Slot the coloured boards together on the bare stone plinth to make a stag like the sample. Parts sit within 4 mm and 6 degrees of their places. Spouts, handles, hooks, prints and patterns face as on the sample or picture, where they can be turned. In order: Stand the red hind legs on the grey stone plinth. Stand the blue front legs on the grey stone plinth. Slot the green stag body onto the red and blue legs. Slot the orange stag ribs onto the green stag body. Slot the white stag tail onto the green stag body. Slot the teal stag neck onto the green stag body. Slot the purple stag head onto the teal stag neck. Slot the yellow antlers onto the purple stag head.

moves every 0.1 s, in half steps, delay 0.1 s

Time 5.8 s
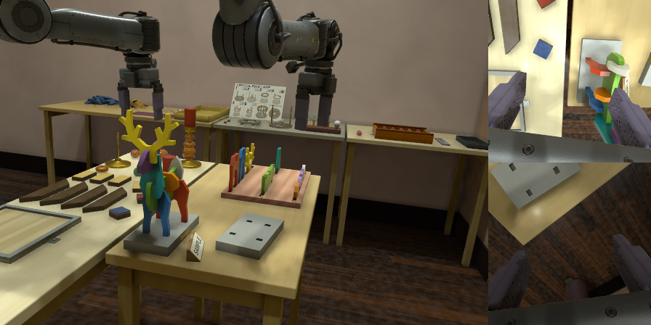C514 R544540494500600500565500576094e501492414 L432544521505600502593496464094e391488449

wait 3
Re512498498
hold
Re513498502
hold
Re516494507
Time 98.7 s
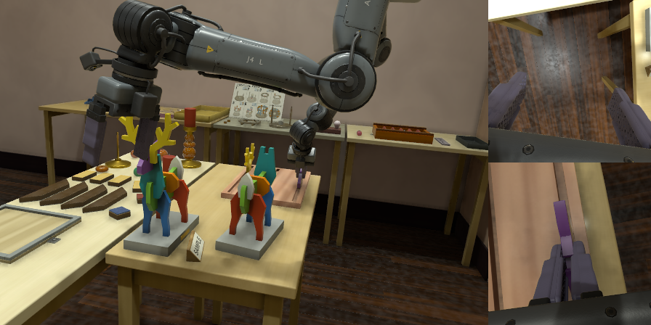C514 R559602609513584553597500476011e607486596 L449545411478598504554508584094e541507421

R489442484500482500500
R482448469500468498500
R476456458500458498500
R470462449500450498500e451472544
R469464445502444498500e453486529
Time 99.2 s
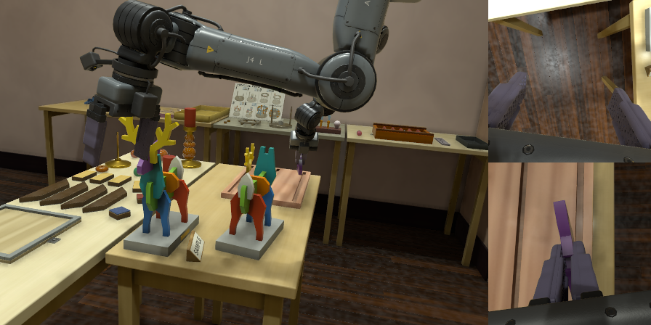C514 R555588602501584554600500499011e605476607 L449545411478598504554508584094e541507421

R470466440502440498500e449494520
R470466440502440498500e448498514
R469466443502440500500
R470466437502440500500
R470466437502440498500
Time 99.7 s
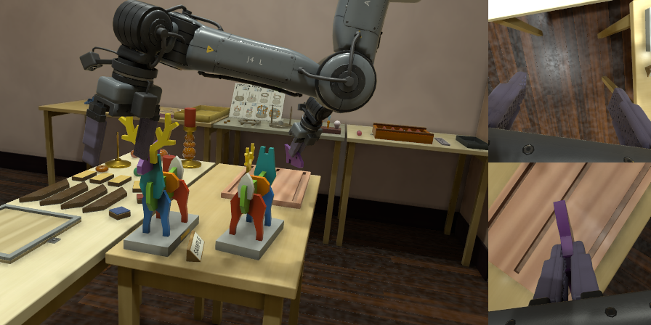C514 R546578586473584547585498552011e591473613 L449545411478598504554508584094e541507420

R470466437502440498500
R470466437502440500500
R471466434502440500500
R471466434502440500500
R472466436502442500500
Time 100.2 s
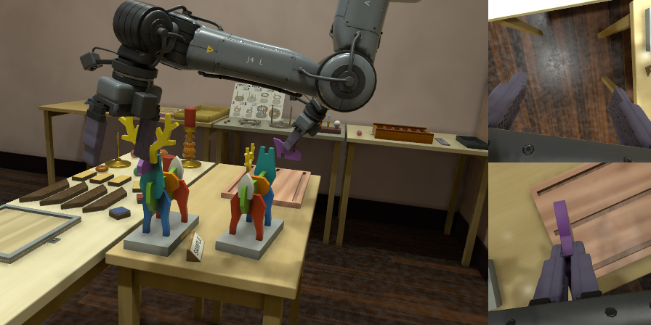C514 R538568568452584527543495590011e587472614 L449545410478598504554508584094e541507420

R473466434502442500500
R475466433502440500500
R475464433500440500500
R475464433500440500500
R477466433502440500500
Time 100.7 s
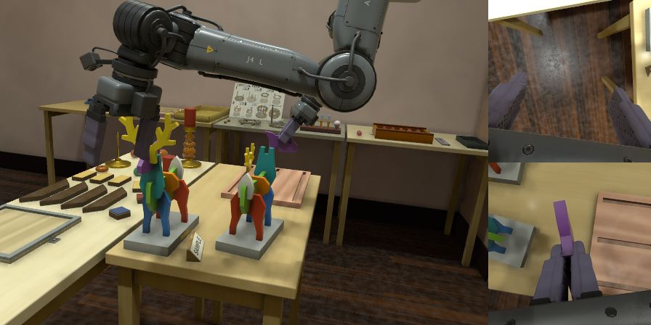C514 R531559550445583499487493599011e584466619 L449545410478598504554508584094e541507420

R478466435502440500500
R478464435500440500500e464470515
R478464435500440500500
R480466435500440500500
R482468436502442500500
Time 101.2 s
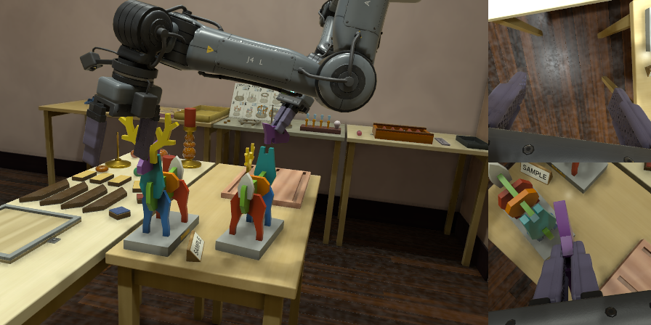C514 R524549531453583470435491576011e576459622 L449545411478598504554508584094e541507420

R484476446502448500500
R486488456500456500500
R488502468500468500500
R494512479500480500500
R496514489
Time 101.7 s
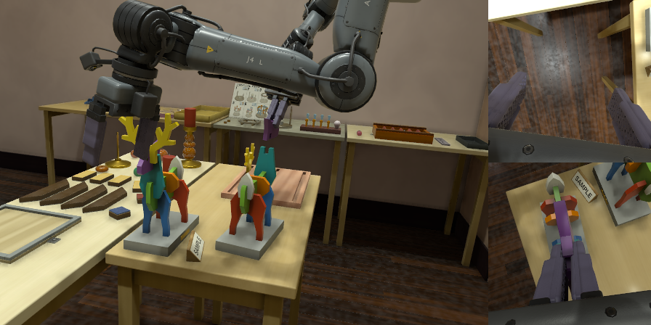C514 R520544517470583453409490540011e562459620 L449545411478598504554508584094e541507420

R499514496500498500500
R500510500
hold
hold
hold
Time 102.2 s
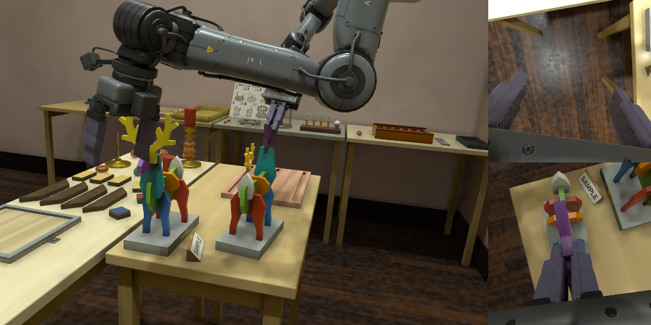C514 R520547516472583452407490536011e560461619 L449545411478598504554508584094e541507420

R500504502
R498510502
R498512502
R500510500
R502512500
R502512500
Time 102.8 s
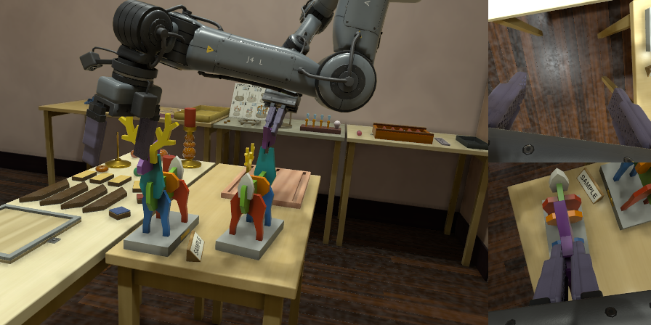C514 R520549516472583452407490536011e560462618 L449545411478598504554508584094e541507420

R502512500
R502514500
hold
R500504500
hold
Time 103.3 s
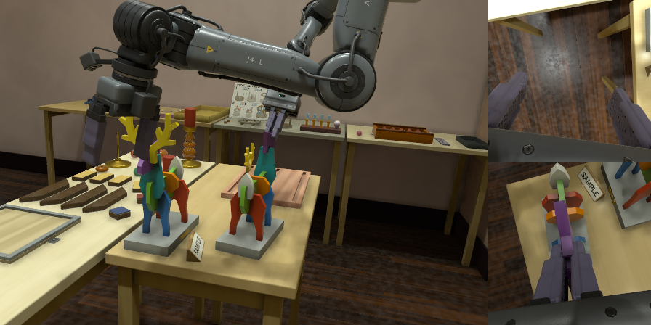C514 R520552516472583452407490536011e560463618 L449545410478598504554508584094e541507420

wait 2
R500506500
R498510500500500498500
R498512498497500494500e483498497
R498510500496500489500e479496496
R498510500496500489500
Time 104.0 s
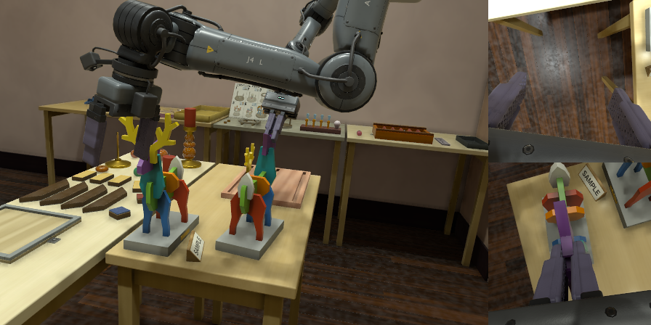C514 R520554516474583451407492536011e559463617 L449545411478598504554508584094e541507420

R498512500496500491500
R498512500
R498512498
R500512498
R502512500
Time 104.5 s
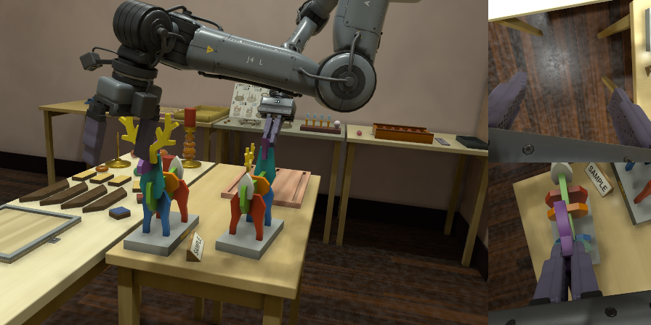C514 R519557516479584449407499536011e556464616 L449545411478598504554508584094e541507420

R502508500
hold
hold
R500502498500500500525
R500500498
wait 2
